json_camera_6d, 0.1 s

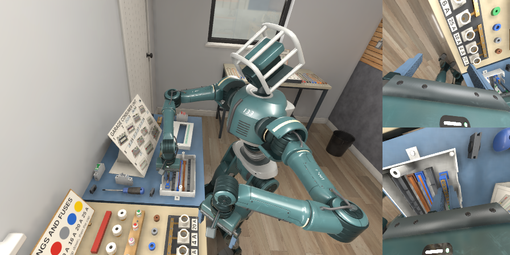R -115 255 1025, -6 81 58, -100 -6 -2, 13. L 81 336 659, -6 82 57, -77 -41 50, 110. Base. Camera 847, 6 -81 -58
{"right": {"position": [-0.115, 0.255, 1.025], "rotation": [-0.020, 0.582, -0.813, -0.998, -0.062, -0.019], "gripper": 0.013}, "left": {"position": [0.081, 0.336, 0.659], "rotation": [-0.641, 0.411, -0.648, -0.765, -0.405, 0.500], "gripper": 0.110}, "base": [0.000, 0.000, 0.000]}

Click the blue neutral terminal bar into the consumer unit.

{"right": {"position": [-0.116, 0.257, 1.027], "rotation": [-0.020, 0.582, -0.813, -0.998, -0.062, -0.020], "gripper": 0.000}, "left": {"position": [0.081, 0.336, 0.659], "rotation": [-0.641, 0.411, -0.648, -0.766, -0.405, 0.500], "gripper": 0.110}, "base": [0.000, 0.000, 0.000]}
